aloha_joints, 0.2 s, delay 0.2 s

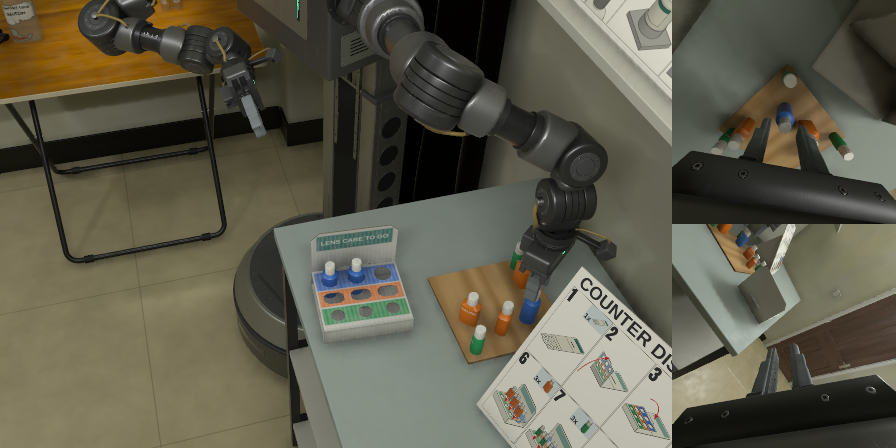R joints 62 8 -105 132 15 -54 -19, 306 181 1042, 27 93 -26, 35 16 92, 17. L joints 118 54 94 95 61 14 43, 99 745 960, 0 0 -100, 97 26 0, 36. Torso joints 769. Base. Camera 898 1197 1964, -43 -55 -71, -80 60 2
[2.063, 0.943, 1.644, 1.667, 1.065, 0.237, 0.744, 0.32, 1.081, 0.132, -1.838, 2.296, 0.268, -0.947, -0.329, 0.15, 0.769, 0.000, 0.000, 0.000]

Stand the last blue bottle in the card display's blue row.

[2.039, 0.959, 1.693, 1.658, 1.036, 0.218, 0.743, 0.12, 1.080, 0.133, -1.837, 2.296, 0.268, -0.947, -0.329, 0.15, 0.769, 0.000, 0.000, 0.000]
